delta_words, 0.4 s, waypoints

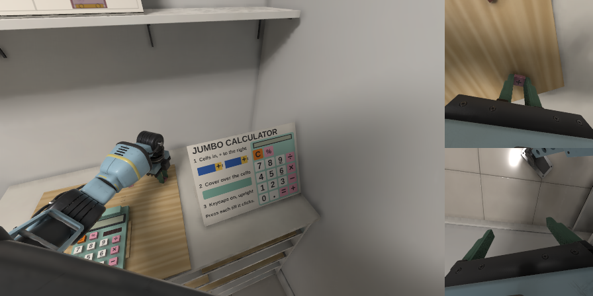R 332 994 -144, 0 100 1, -64 0 77, 110. L -260 615 506, 0 100 1, 29 -1 96, 21. Base. Head 12 41. Camera 1439, 0 66 76, 100 0 0

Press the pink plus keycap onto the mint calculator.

R right 0 L left 2 up 24 near 10 cw 6 close 21 B500500500
